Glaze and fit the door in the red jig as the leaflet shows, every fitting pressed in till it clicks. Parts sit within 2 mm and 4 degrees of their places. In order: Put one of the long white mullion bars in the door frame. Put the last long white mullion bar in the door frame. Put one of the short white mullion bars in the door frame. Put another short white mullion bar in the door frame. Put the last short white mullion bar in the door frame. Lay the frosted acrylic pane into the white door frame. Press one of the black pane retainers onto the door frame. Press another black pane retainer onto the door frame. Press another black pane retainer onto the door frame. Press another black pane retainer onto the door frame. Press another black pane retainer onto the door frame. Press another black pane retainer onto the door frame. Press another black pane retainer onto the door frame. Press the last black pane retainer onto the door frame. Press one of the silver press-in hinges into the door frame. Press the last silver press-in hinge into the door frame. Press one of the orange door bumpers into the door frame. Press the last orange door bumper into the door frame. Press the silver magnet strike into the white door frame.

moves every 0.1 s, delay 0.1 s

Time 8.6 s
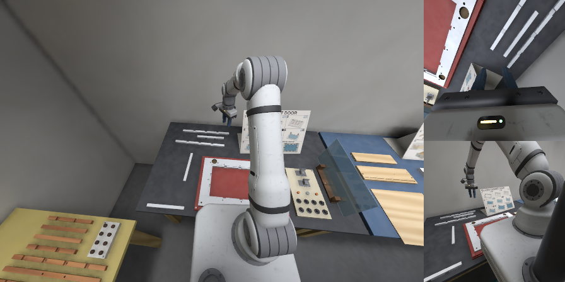C551 R519660410501600500452501588036e527551337

R471539529501518500500
R471539529501518501500
R471538528501517501500
R471538528500517500500
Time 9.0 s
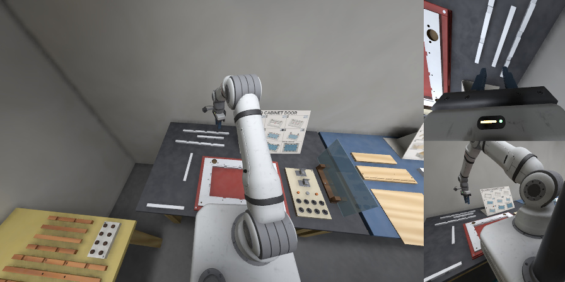C551 R507676422500600499477501597036e520569348

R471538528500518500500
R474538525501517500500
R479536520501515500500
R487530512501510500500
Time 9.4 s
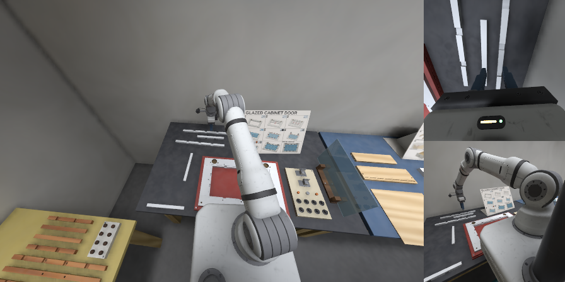C551 R495692433500600499501501600036e513592355

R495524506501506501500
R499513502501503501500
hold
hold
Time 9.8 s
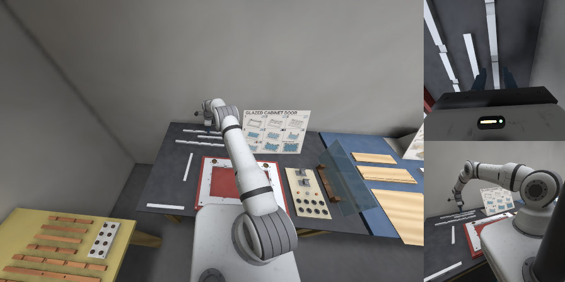C551 R493701436500600499510501600036e513599356

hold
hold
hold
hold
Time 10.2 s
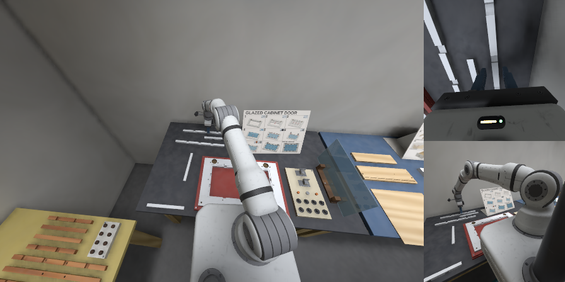C551 R493700436500600500510500600036e513599356

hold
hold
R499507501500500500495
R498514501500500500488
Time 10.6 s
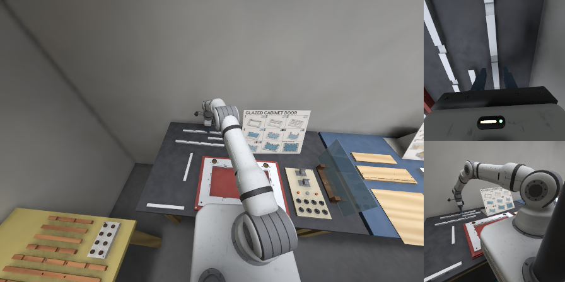C551 R493700436500600500509500600036e513600356

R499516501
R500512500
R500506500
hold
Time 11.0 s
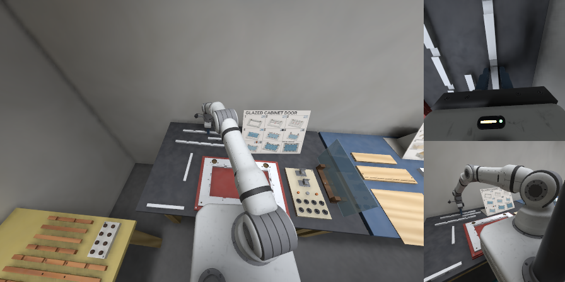C551 R492706436500600500509500600024e512605357

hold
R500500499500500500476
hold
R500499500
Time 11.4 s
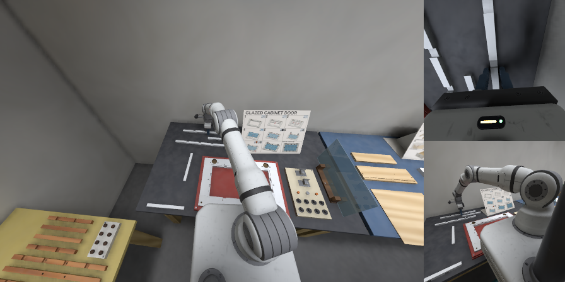C551 R492707436500600500509500600018e512605357

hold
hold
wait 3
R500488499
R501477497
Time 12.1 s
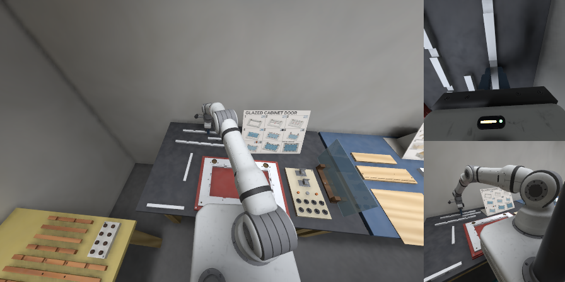C551 R492706436500600500509500600015e512603357

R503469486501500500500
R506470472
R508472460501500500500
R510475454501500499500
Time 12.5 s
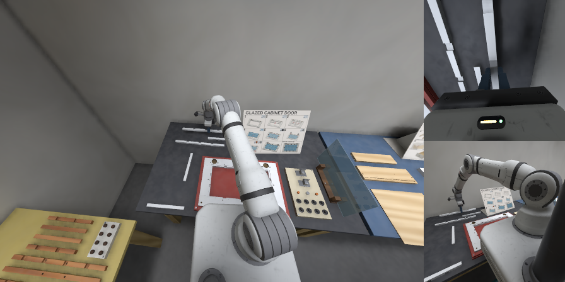C551 R494694429500600501510499600015e513582352

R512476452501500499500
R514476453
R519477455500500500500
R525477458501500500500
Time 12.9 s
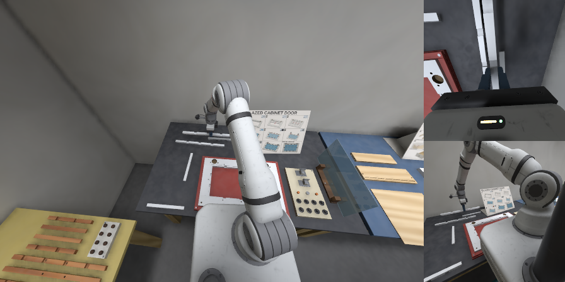C551 R499685409500600503510497599015e516560341

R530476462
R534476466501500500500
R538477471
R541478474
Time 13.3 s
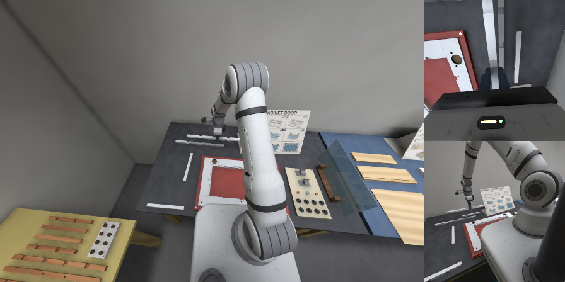C551 R512675393500600505509495599015e524545331

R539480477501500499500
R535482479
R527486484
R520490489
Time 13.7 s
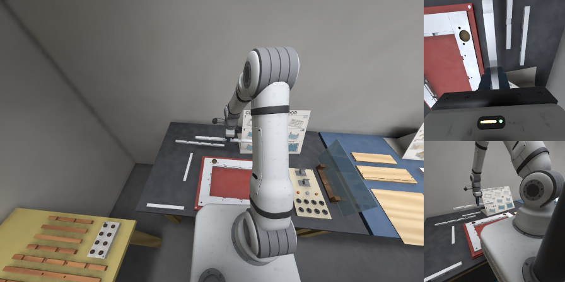C551 R527667384501600507509493599015e532536322

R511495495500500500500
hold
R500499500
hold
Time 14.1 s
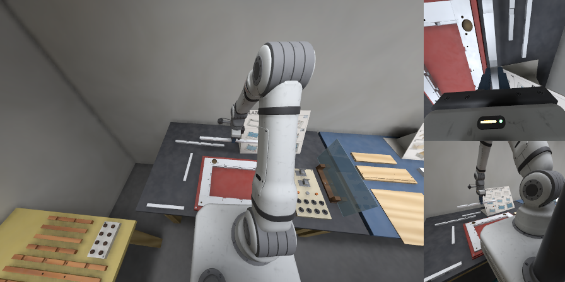C551 R531666382501600507509493599015e534535320

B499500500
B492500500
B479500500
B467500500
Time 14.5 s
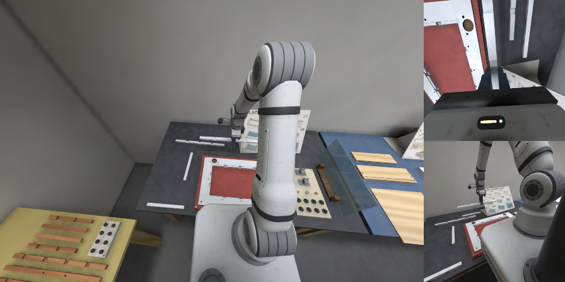C551 R531666381501600506509494599015e534535319

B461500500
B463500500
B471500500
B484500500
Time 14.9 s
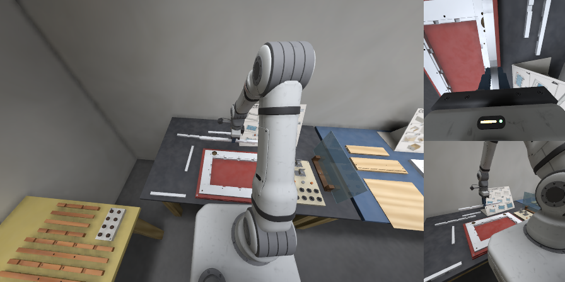C551 R531665382501600507509493599015e534535321

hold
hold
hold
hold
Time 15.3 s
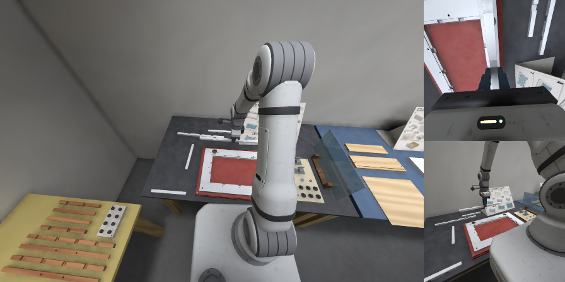C551 R531666382501600507509493599015e534535320

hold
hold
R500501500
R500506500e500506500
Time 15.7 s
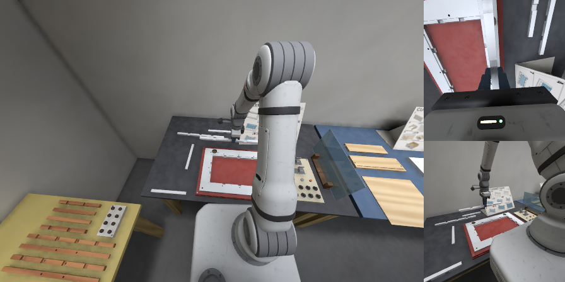C551 R531666382501600507509493599015e534535321

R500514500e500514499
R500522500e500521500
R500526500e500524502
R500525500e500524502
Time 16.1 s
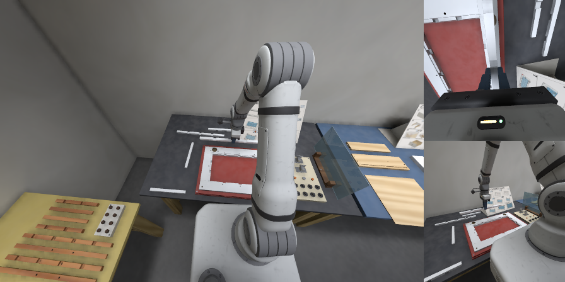C551 R531667382501600507509493599015e534535321

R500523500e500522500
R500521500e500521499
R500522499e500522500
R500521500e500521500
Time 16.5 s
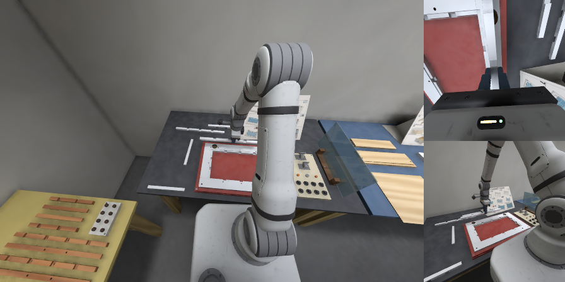C551 R531667382501600507509493599015e534536322

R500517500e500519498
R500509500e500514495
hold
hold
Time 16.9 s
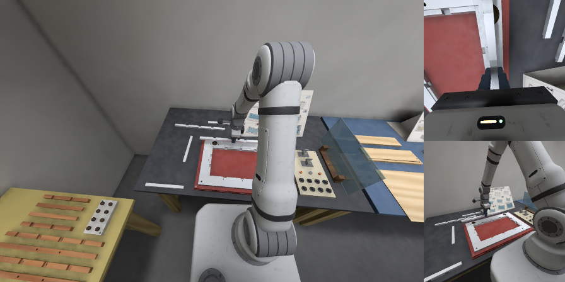C551 R531665382501600507509493599015e534535320

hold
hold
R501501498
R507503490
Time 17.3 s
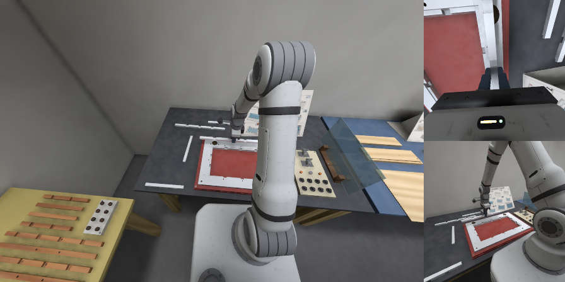C551 R531665382501600507509493599015e534535320

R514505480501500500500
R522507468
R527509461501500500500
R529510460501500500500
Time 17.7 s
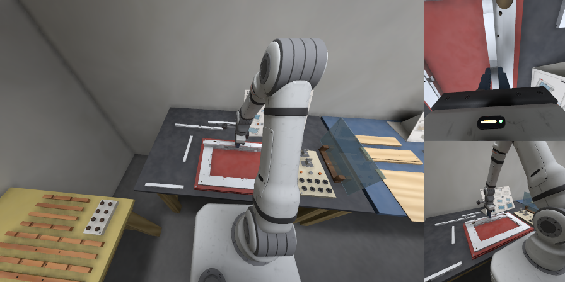C551 R540669370500600508509492599015e538532316

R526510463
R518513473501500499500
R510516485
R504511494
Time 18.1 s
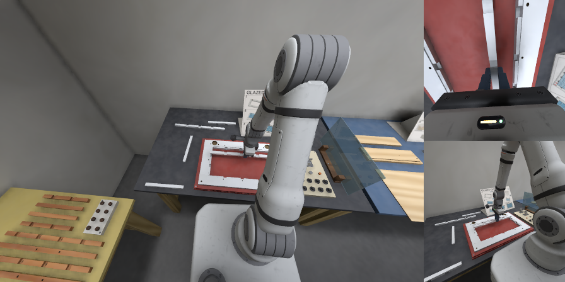C551 R548674359501599510509490599015e543531316

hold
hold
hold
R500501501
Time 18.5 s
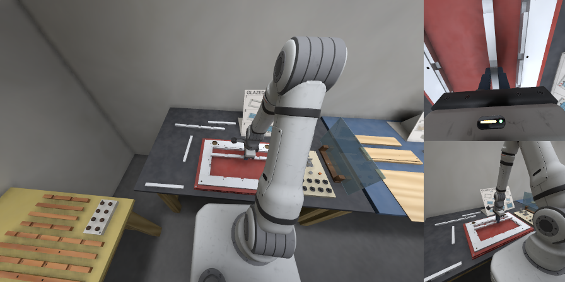C551 R548675358501600510509490599015e543532316

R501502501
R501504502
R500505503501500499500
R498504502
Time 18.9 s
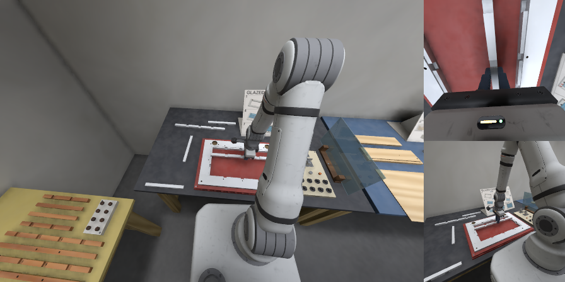C551 R548677359502599510509490599015e543533318

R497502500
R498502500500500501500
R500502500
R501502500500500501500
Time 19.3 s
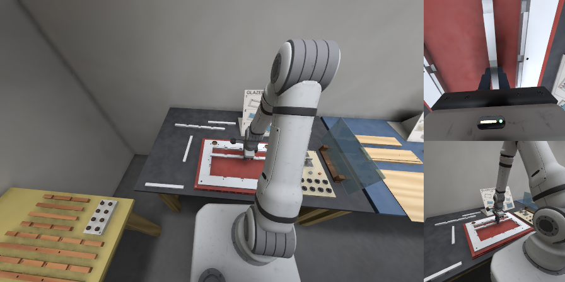C551 R548678359501599511509489599015e543534319

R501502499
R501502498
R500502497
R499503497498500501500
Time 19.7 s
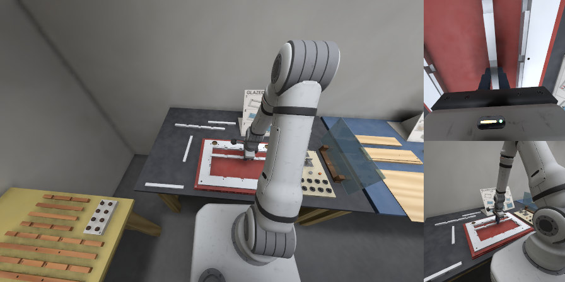C551 R548678359501599511509489599015e544534319

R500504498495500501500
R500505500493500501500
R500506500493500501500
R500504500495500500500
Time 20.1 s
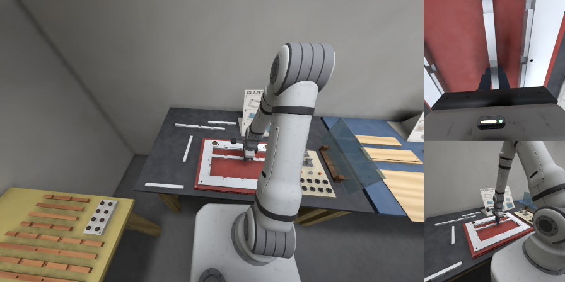C551 R548681358500600502509498600015e544536322

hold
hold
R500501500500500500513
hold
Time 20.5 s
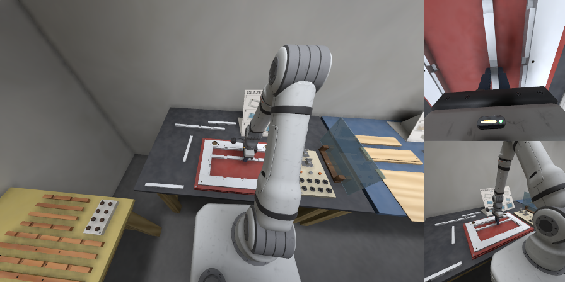C551 R548681359500600500509500600015e544537323

hold
hold
R500499501501500500508
R498490502
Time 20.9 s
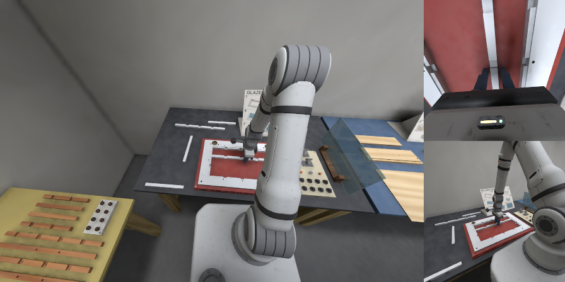C551 R548681359500600501509499600036e544537323

R495480506500500500500
R484481517
R472490530
R464497539500501500500
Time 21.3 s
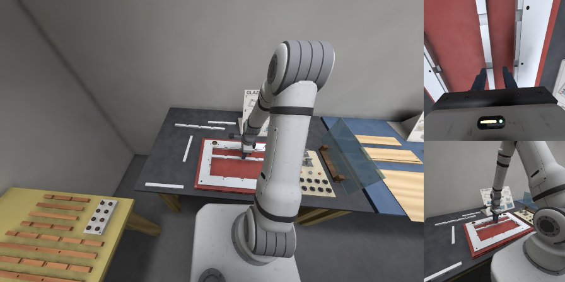C551 R541674366500600501509499600036e539535321

R461498541
R461498541500501500500
R461498541
R461499542
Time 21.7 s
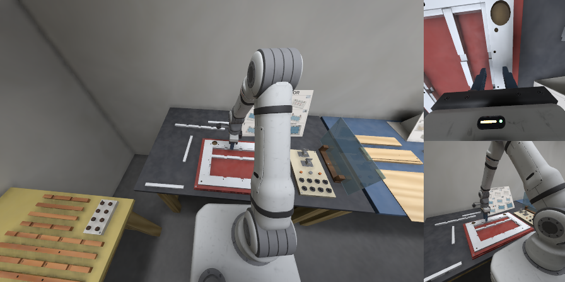C551 R525674383500600500511500599036e530541328

R461498542
R461498541500501500500
R461498541
R461499541
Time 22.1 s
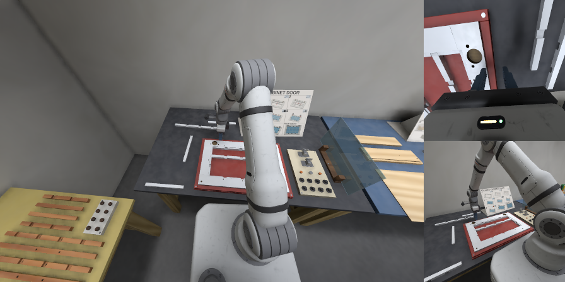C551 R509673400500600500512500599036e522550335

R461499542
R461499542
R461499541
R463501538500501501500
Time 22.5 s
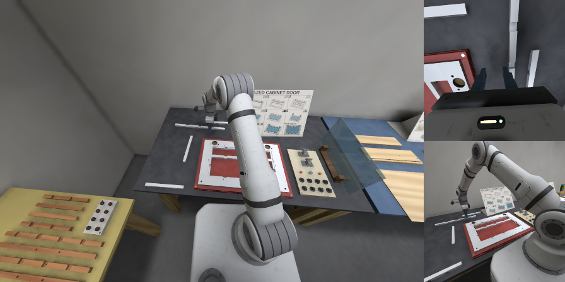C551 R492672418500600500512500599036e513563343

R468504534
R479512522
R490518511501500500500
R498513503
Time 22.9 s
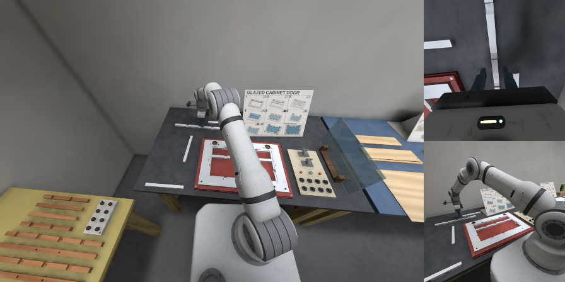C551 R483676427500600499513501599036e508577349

R500505501
hold
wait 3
R500499499
hold
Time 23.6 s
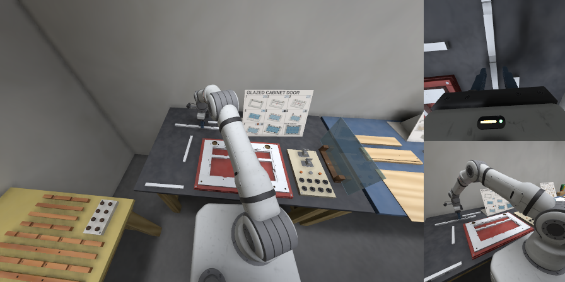C551 R483678428500600500513500599036e508578349

R500499499
hold
hold
R499507500500500500495
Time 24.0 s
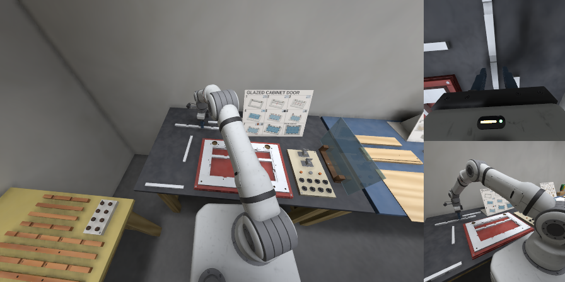C551 R483678428500600500513500599036e508578349

R498514499500500500488
R498516499
R499512499
R500506500
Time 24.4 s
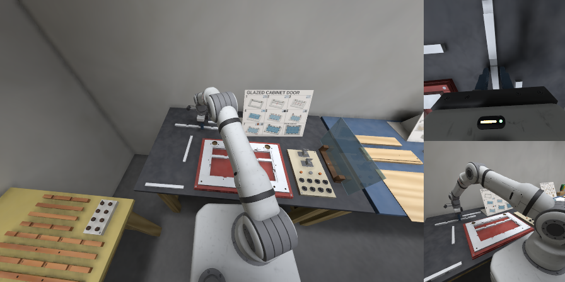C551 R482683427500600500513500599024e507581350

hold
hold
R501499499500500500476
hold
R500500500
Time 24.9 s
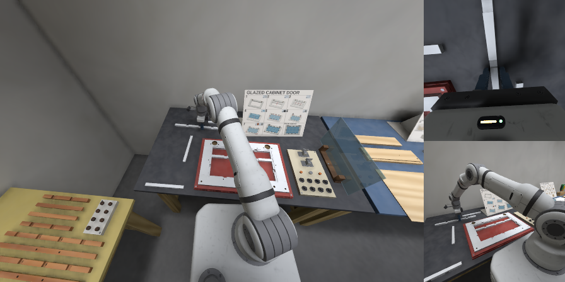C551 R482684427500600500513500599020e508581350

hold
hold
hold
R500489499
R502479497
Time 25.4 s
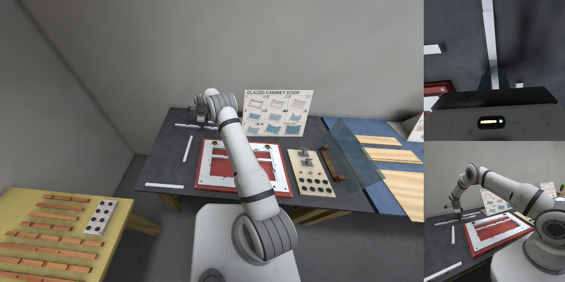C551 R482683427500600500513500599015e508580350

R510475487501500500500
R520481474
R527488464501499500500
R530494460
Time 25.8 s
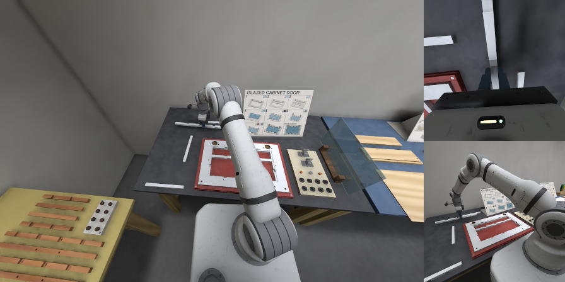C551 R488675420500600501512499599015e512565343

R531497458501500499500
R532498458501500499500
R532497458
R532497458501500500500
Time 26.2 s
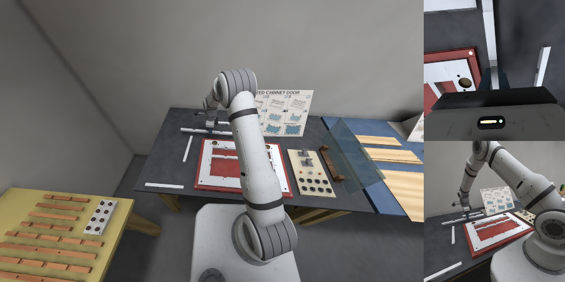C551 R501674403500600503512497599015e518551335

R531498458
R531498457501499500500
R531498458
R531497458501500499500
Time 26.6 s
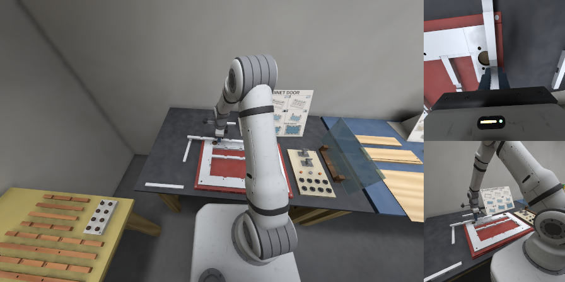C551 R514673385500600505511495599015e525540326

R531497458501500499500
R531498458501500500500
R532498458501500500500
R531498458
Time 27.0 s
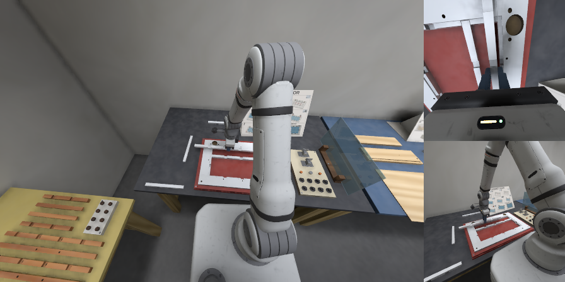C551 R527673368500600507511493599015e532533318

R531497458501499499500
R530498459
R528498462501500500500
R524500467
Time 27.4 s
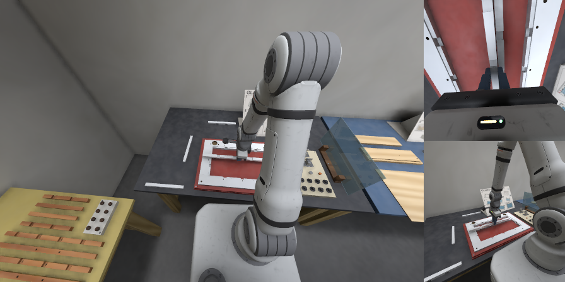C551 R540672350501600509510491599015e539528309

R517506477
R510511487
R504509495
hold
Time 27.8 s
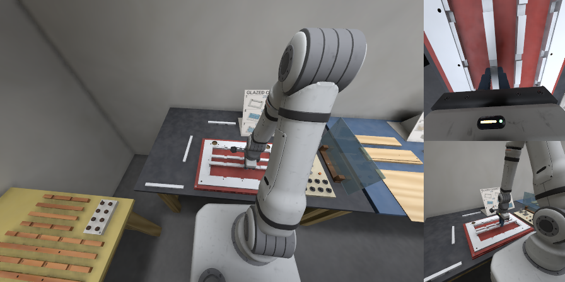C551 R546675342501600509510491599015e543528310

R500500500501500500500
hold
hold
hold
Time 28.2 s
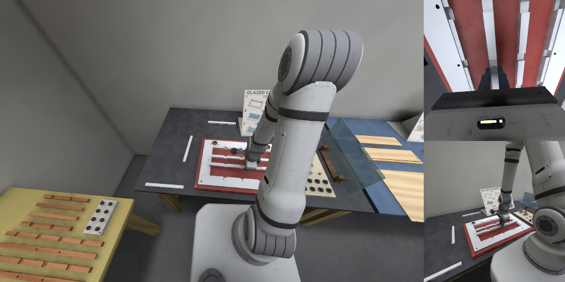C551 R546676342501600510510490599015e543528310

R501501500500499499500
R502504501
R502505501501500499500
R500504501
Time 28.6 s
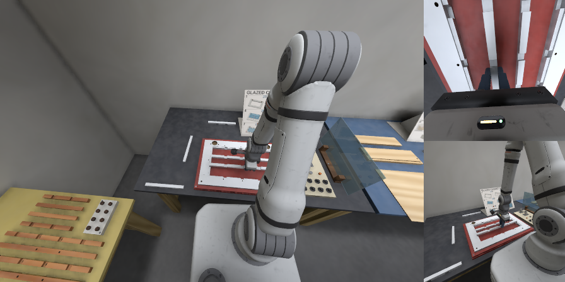C551 R547677342502599510509490599015e543529312

R497502500
R498502500
R500502500500500501500
R501503500
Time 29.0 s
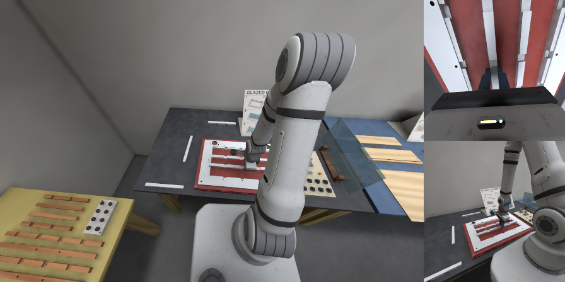C551 R546678342502599511510489599015e543530313

hold
R501501499
R500502497
R499503497498499501500
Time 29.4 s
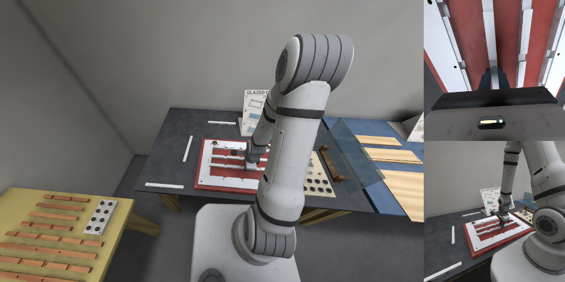C551 R547678342502599511509489599015e543530314

R499504499495500501500
R500505499494500501500
R500506500494500501500
R500505500495500501500
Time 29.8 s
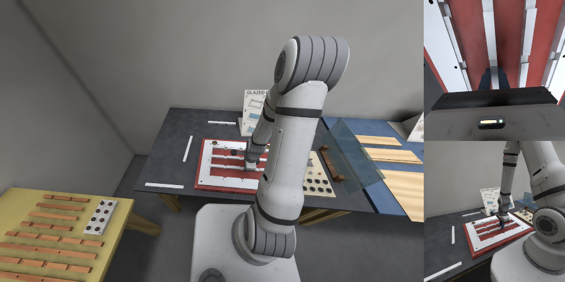C551 R547680342500600505509495599015e544532317

R500502500
hold
R500501500500500500500
hold
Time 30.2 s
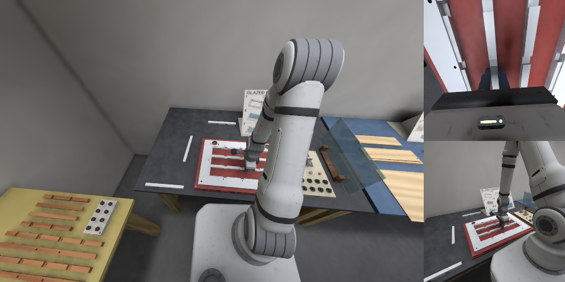C551 R547681342500600501509499600015e544533318

hold
hold
R500500500
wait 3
R500500500500500500513
hold
hold
